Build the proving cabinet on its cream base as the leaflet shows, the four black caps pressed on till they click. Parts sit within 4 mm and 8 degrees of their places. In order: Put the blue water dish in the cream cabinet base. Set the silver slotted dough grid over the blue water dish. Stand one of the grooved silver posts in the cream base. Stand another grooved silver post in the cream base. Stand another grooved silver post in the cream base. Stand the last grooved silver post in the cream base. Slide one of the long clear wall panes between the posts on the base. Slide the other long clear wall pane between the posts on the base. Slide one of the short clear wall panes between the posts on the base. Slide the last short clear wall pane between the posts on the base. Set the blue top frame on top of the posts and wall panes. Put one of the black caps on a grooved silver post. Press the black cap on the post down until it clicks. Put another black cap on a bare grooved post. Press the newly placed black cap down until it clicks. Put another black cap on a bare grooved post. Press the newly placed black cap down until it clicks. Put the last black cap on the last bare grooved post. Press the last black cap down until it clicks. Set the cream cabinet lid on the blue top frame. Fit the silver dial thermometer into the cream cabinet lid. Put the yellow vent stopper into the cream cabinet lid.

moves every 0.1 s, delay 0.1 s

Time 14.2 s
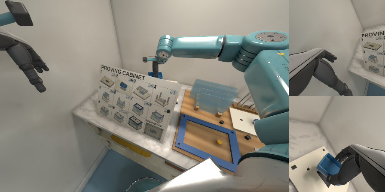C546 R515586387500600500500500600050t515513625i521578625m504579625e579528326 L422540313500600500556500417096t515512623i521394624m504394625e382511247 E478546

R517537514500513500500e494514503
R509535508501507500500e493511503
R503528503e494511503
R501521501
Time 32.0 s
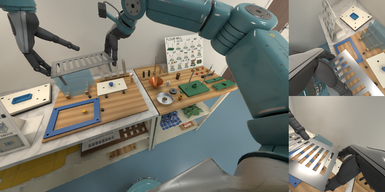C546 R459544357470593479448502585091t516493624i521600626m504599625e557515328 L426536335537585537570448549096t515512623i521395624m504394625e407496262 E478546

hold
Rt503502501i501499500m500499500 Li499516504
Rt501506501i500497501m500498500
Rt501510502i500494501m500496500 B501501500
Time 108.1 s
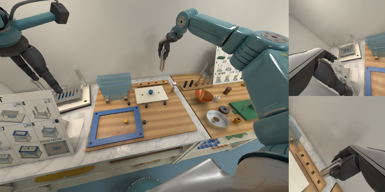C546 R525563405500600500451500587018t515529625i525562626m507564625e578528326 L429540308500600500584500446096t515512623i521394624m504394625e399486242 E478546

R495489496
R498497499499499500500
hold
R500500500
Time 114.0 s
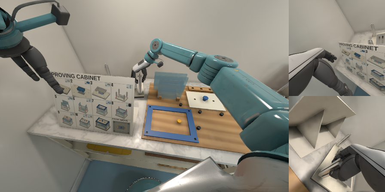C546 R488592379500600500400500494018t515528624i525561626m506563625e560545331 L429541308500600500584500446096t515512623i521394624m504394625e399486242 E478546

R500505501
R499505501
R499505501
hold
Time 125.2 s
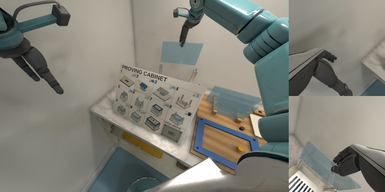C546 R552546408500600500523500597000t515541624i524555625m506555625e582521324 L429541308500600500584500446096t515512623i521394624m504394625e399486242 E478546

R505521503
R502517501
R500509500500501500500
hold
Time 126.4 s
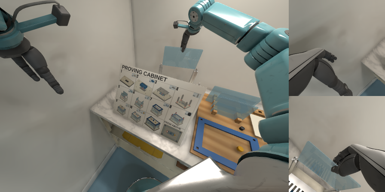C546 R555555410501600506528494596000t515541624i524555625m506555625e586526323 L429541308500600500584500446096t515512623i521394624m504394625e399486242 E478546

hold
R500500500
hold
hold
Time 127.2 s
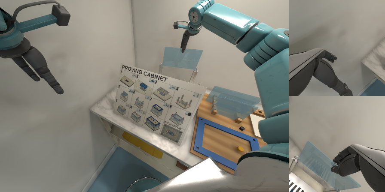C546 R556556410501600505527495596000t515541624i524555625m506555625e586526323 L429541308500600500584500446096t515512623i521394624m504394625e399486242 E478546

R500506500
R500508500
R500509500e503500498
R500507499
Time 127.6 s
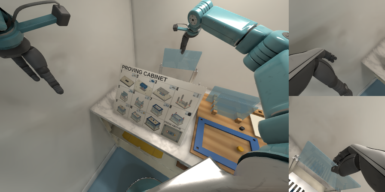C546 R556559410501600505527495596000t515541624i524555625m506555625e587527323 L429541308500600500584500446096t515512623i521394624m504394625e399486242 E478546

R500503499
hold
hold
hold
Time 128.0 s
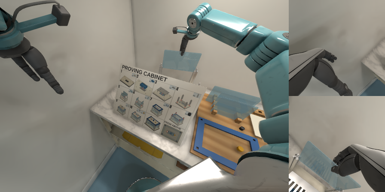C546 R556561410501600505527495596000t515541624i524555625m506555625e587527322 L429541308500600500584500446096t515512623i521394624m504394625e399486242 E478546

R500509500
R500521500
R500532500
R500537500
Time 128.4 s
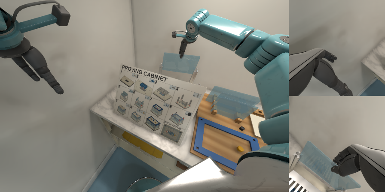C546 R556567410501600505527495596000t515541624i524555625m506555625e588529322 L429541308500600500584500446096t515512623i521394624m504394625e399486242 E478546

R500536500
R500532500
R500527500
R500521500
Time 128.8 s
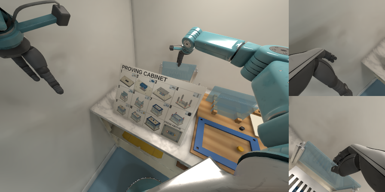C546 R556582410501600505527495596000t515541624i524555625m506555625e589535322 L429541308500600500584500446096t515512623i521394624m504394625e399486242 E478546

R500514500
R500510500
R500509500e499500501
R500508500
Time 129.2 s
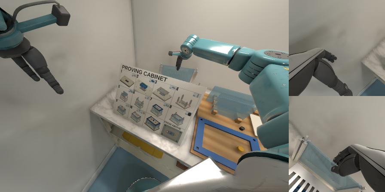C546 R556588410501600505527495596000t515541624i524555625m506555625e590538322 L429541308500600500584500446096t515512623i521394624m504394625e399486242 E478546

hold
R500501499
hold
hold
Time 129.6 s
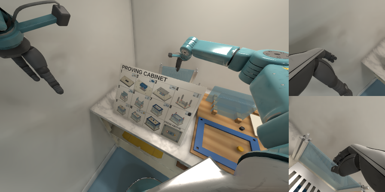C546 R556589410501600505527495596000t515541624i524555625m506555625e589538322 L429541308500600500584500446096t515512623i521394624m504394625e399486242 E478546

R500500500t501511496i499494497m500494497
Rt500504499i500498499m500498499
Rt500499500i500501500m500501500
Rt500499500i500501500m500502500
Rt500499500i500502500m500502500
Rt500498500i500502500m500502500
Rt500493500i500506500m500505500
hold
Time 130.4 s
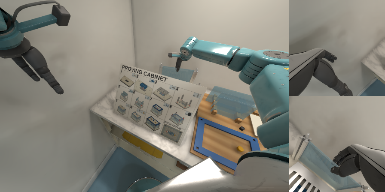C546 R556589410501600505527495596005t515538624i524558625m507558625e590538322 L429541308500600500584500446096t515512623i521394624m504394625e399486242 E478546

Ri500503500
hold
hold
hold
R500498500
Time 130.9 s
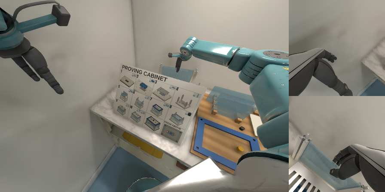C546 R556589410501600505527495596015t515532624i524562625m507562625e590538322 L429541308500600500584500446096t515512623i521394624m504394625e399486242 E478546

R500490500
R500481500t500499500
R500474500
R500471500t500501500i500498500m500498500
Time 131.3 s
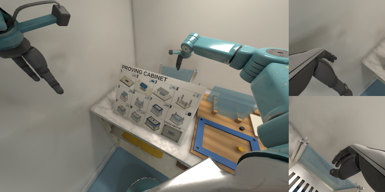C546 R556584410501600505527495596015t515532624i524562625m507562625e590537322 L429541308500600500584500446096t515512623i521394624m504394625e399486242 E478546

R500474500t501505499i499499500m500498499
R500479500t500502500i500499500m500499500
R500488500t501504499i500499500m500498500
Rt500499500m500500501
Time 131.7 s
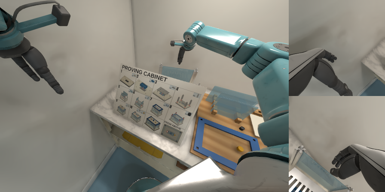C546 R556574410501600505527495596011t515534624i524561625m507560625e589533322 L429541308500600500584500446096t515512623i521394624m504394625e399486242 E478546

hold
hold
B496499496
B485498485
B470497471
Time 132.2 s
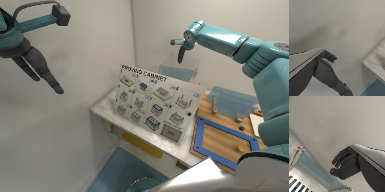C546 R556574410501600505527495596011t515534624i524560625m507560626e590533322 L429541308500600500584500446096t515512623i521394624m504394625e400486242 E478546

B456496458
B448495450
B445495447
B447496448
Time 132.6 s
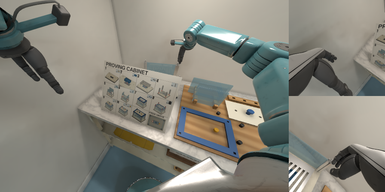C546 R556574410501600505527495596011t515534624i524560625m507560626e589533322 L429541308500600500584500446096t515512623i521394624m504394625e399486243 E478546

B454496455
B466497467
B481498481
hold
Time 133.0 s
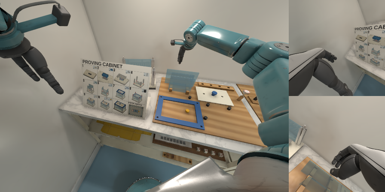C546 R555573410501600505527495596011t515534624i524560625m507560626e589533323 L429541308499600500584501446096t515512623i521394624m504394625e398486243 E478546

hold
R499501502499501500500
hold
R501498499500500500500
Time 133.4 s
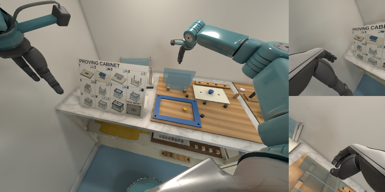C546 R556574410501600505527495596011t515534624i524560625m507560626e589533322 L429541308500600500584500446096t515512623i521394624m504394625e399486242 E478546

hold
hold
hold
R503505501500499504500
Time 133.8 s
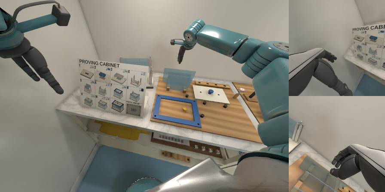C546 R556574410501600505527495596011t515534624i524560625m507560626e589533322 L429541308500600500584500446096t515512623i521394624m504394625e399486242 E478546

R506511502501498508500
R510517502501498512500
R511518502501497514500
R510517503501497513500
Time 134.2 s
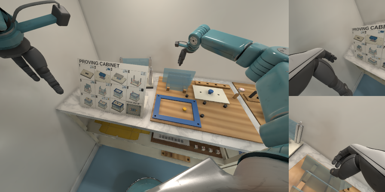C546 R558579410488599505525498597011t515534624i524560625m507560626e593535321 L429541308500600500584500446096t515512623i521394624m504394625e399486242 E478546

R508515503502498511500
R506512502501498509500
R505508501501499506500
R503504500
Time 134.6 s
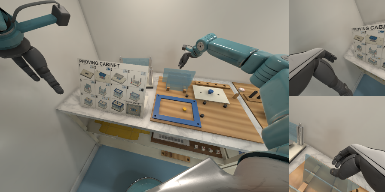C546 R561584412473596506522500598011t515534624i524560625m507560626e597540318 L429541308500600500584500446096t515512623i521394624m504394625e399486242 E478546

R501502500500500501500
hold
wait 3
R499500500
hold
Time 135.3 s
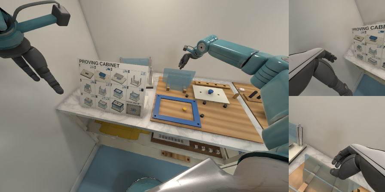C546 R561585412472596506522500598011t515534624i524560625m507560626e598540317 L429541308500600500584500446096t515512623i521394624m504394625e399486242 E478546

hold
hold
R500510500
R500520501t500501500i500498500m500496499
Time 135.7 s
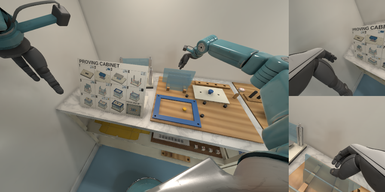C546 R561585412472596506522500598011t515534624i524560625m507560626e598540317 L429541308500600500584500446096t515512623i521394624m504394625e399486242 E478546

R500522501500499500500t500504500i500496500m500494499
R500517501i500496500m500495500
R500510501t500504500i500495500m500495500
Rt500503500i500495500m500495500
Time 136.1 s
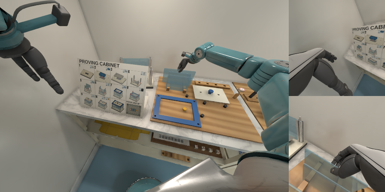C546 R561594412471596506521500598003t515537624i524556625m507555625e597543317 L429541308500600500584500446096t515512623i521394624m504394625e399486242 E478546

R500501500t500499500i500495500m500499500
Rt500503499i499499499m499499499
Rt501510496i499498498m499497497
Rt502516494i498496497m499494496
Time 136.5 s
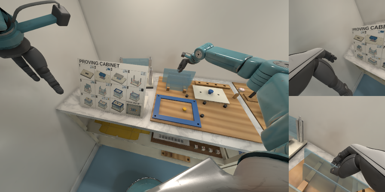C546 R561594412471596506521500598001t515537624i524553625m506553625e597543318 L429541308500600500584500446096t515512623i521394624m504394625e399486242 E478546

Ri499495498
Ri499494498m499493497
R500493500t501513496
R500482500m500493497
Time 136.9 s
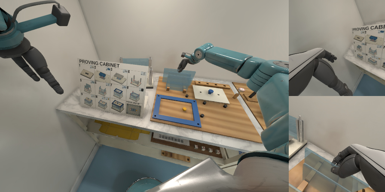C546 R561594412472596506521500598000t515539623i524553625m506553625e597543318 L429541308500600500584500446096t515512623i521394624m504394625e399486242 E478546

R498468500
R494456499e499483501
R487452499500499500500e495481503
R477452498500498500500e490482506
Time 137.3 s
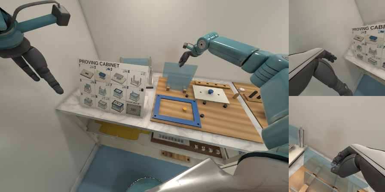C546 R559579412471596506521500598000t515539624i524553625m507553625e597539318 L429541308500600500584500446096t515512623i521394624m504394625e399486242 E478546

R469456498500498500500e485484509
R464458498500497500500e482484509
R461462497500497500500e478484512
R457467497500497500500e476485510
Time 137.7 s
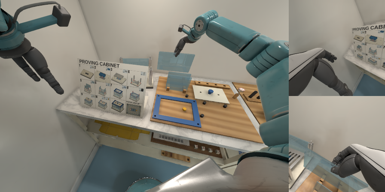C546 R546561411471596505517500599000t515539624i524553625m507553625e591532321 L429541308500600500584500446096t515512623i521394624m504394625e399486242 E478546

R453472497500497500500e471485512
R451475496500496500500e470486510
R450481496500496500500e468489510
R448486497500496500500e466491508
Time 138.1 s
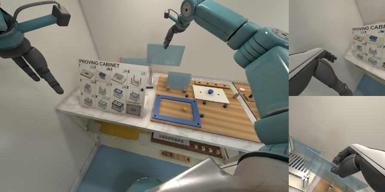C546 R526550409471596504512500599000t515539624i524553625m507553625e580526326 L429541308500600500584500446096t515512623i521394624m504394625e399486242 E478546

R451491496500496500500e467493507
R456493497e468493505
R464494498500498501500e473494503
R471495497501498501500
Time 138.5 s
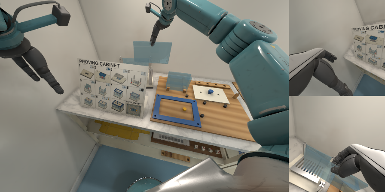C546 R506546408471596502508500600000t515539624i524553625m507553625e565523329 L429541308500600500584500446096t515512623i521394624m504394625e399486242 E478546

R481498498501498500500
hold
R499499500
hold
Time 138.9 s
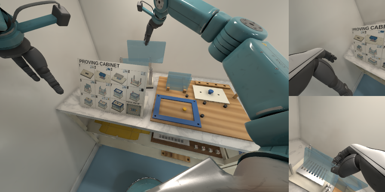C546 R499545407471596502505499600000t515539624i524553625m507553625e559521329 L429541308500600500584500446096t515512623i521394624m504394625e399486242 E478546

hold
hold
B502501501
B502501502
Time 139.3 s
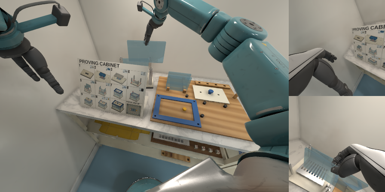C546 R499545407470596502505499600000t515539624i524553625m507553625e559521329 L429541308500600500584500446096t515512623i521394624m504394625e399486242 E478546

hold
hold
hold
hold
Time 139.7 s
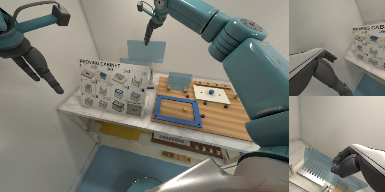C546 R499545407470596502505499600000t515539624i524553625m507553625e559521329 L429541308500600500584500446096t515512623i521394624m504394625e399486243 E478546

hold
R487499499500499500500
R474498498500498500500
R460498497500497500500
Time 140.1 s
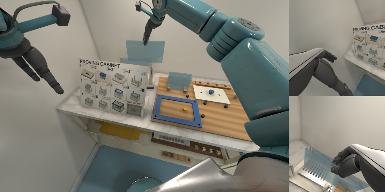C546 R495545407470595502504499600000t515539624i524553625m507553625e557521329 L429541308500600500584500446096t515512623i521394624m504394625e399486242 E478546

R456500497500497500500
R464511497
R478522499500499500500
R491524500
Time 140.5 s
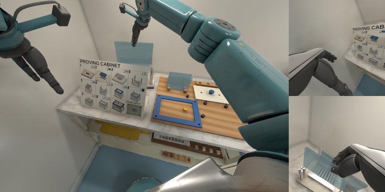C546 R480548405471596500501500600000t515539624i524553625m507553625e543521329 L429541308500600500584500446096t515512623i521394624m504394625e399486243 E478546

R497520500
R500511500
R501503500
hold
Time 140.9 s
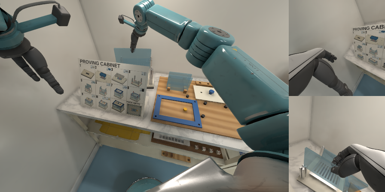C546 R479555406470596500501500600000t515539624i524553625m507553625e543526329 L429541308500600500584500446096t515512623i521394624m504394625e399486242 E478546

hold
hold
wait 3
R500501499501500499500
R500503499502499498500
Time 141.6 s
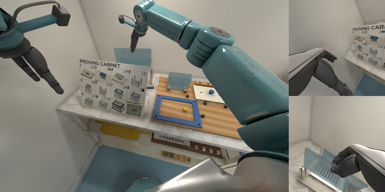C546 R479555406470596500501500600000t515539624i524553625m507553625e543526330 L429541308500600500584500446096t515512623i521394624m504394625e399486242 E478546

R500503499502499498500
hold
hold
hold
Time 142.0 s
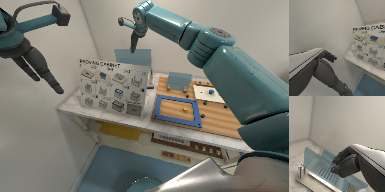C546 R479556405473596502500497600000t515539624i524553625m507553625e544526330 L429541308500600500584500446096t515512623i521394624m504394625e399486242 E478546

R501500500501501500500
hold
R500501500
R500503500
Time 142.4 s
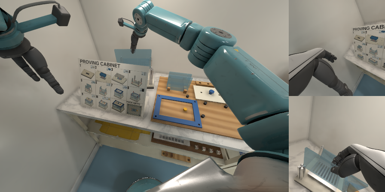C546 R479556405473596503500497600000t515539624i524553625m507553625e545526330 L429541308500600500584500446096t515512623i521394624m504394625e399486242 E478546

R500505500
R500507500e501500501
R500509500
R500508500
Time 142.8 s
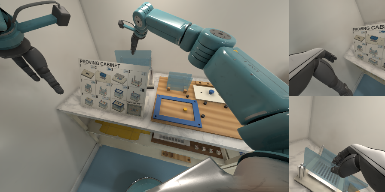C546 R479558405473596503501497600000t515539624i524553625m507553625e545527330 L429541308500600500584500446096t515512623i521394624m504394625e399486242 E478546

R500506500
hold
hold
hold
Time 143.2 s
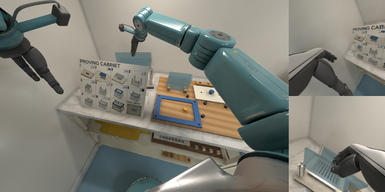C546 R479561405473596503501497600000t515539624i524553625m507553625e546528330 L429541308500600500584500446096t515512623i521394624m504394625e399486242 E478546

R500509500
R500520500
R500532500
R500537500
